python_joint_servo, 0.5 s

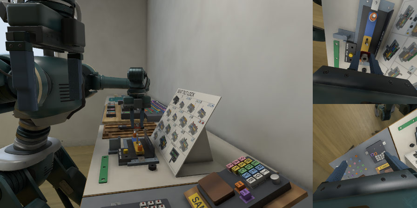R joints 10 121 3 102 123 -96 12, 334 -447 298, 0 0 -100, 0 100 0, 110. L joints 85 27 -78 115 90 -100 16, 365 55 125, 1 -1 -100, 95 31 0, 27. Torso joints 344. Base. Camera 518 -736 332, -9 99 -15, 100 9 1
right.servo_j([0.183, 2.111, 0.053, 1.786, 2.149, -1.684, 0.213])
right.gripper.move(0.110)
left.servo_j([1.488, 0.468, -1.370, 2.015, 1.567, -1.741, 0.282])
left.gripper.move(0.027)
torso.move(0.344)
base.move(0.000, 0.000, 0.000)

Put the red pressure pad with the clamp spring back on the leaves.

right.servo_j([0.183, 2.112, 0.054, 1.786, 2.149, -1.684, 0.213])
left.servo_j([1.454, 0.547, -1.410, 2.072, 1.529, -1.702, 0.257])
left.gripper.move(0.000)
